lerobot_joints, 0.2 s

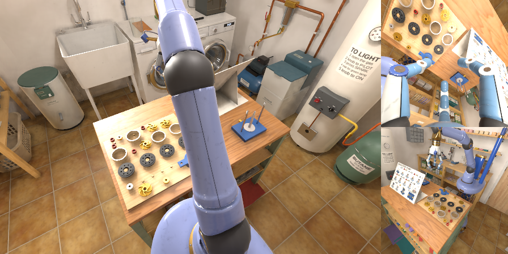R joints 5 34 -17 52 10 96 57, 578 -119 368, -1 1 -100, 25 -97 -1, 60, tips 0 -38 147, 33 19 147, -33 19 147. Torso joints 592. Base. Head -29 49. Camera 9 113 754, 58 -32 -75, -48 -88 0
{"j1.pos": 4.9, "j2.pos": 33.9, "j3.pos": -16.6, "j4.pos": 51.7, "j5.pos": 9.5, "j6.pos": 96.1, "j7.pos": 57.5, "grip.pos": 42, "thumb_x.pos": 0.0, "thumb_y.pos": -37.7, "thumb_z.pos": 146.7, "index_x.pos": 32.9, "index_y.pos": 18.9, "index_z.pos": 146.7, "middle_x.pos": -32.9, "middle_y.pos": 18.9, "middle_z.pos": 146.7, "t1.pos": 592.4, "forward.pos": 0.0, "left.pos": 0.0, "turn_left.pos": 0.0, "pan.pos": -28.6, "tilt.pos": 48.6}

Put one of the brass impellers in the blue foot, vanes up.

{"j1.pos": 4.6, "j2.pos": 37.0, "j3.pos": -18.6, "j4.pos": 47.2, "j5.pos": 11.5, "j6.pos": 97.0, "j7.pos": 69.7, "grip.pos": 42, "thumb_x.pos": 0.0, "thumb_y.pos": -38.1, "thumb_z.pos": 147.1, "index_x.pos": 33.0, "index_y.pos": 19.3, "index_z.pos": 146.8, "middle_x.pos": -33.0, "middle_y.pos": 19.3, "middle_z.pos": 146.8, "t1.pos": 592.4, "forward.pos": 0.0, "left.pos": 0.1, "turn_left.pos": 0.0, "pan.pos": -28.6, "tilt.pos": 48.6}
